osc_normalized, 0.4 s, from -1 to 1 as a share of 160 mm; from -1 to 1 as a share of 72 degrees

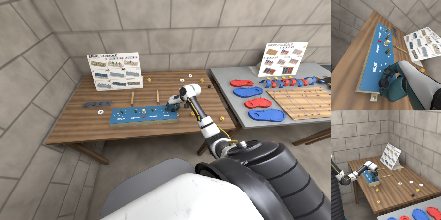R 481 -294 72, -1 -1 -100, 64 77 -1, 23, tips 14 27 124, 24 65 125, 6 65 125, -10 40 65, -22 39 58. Base. Head -25 52. Camera 63 -36 704, 55 -26 -79, -42 -91 0

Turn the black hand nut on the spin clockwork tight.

[-0.002, 0.000, 0.002, -0.001, -0.002, -0.629, 0.85, 0.010, 0.028, -0.011, 0.001, -0.021, -0.007, 0.000, -0.017, -0.007, 0.000, 0.000, -0.016, 0.003, 0.005, -0.017, 0.000, 0.000, 0.000, 0.000, 0.000]
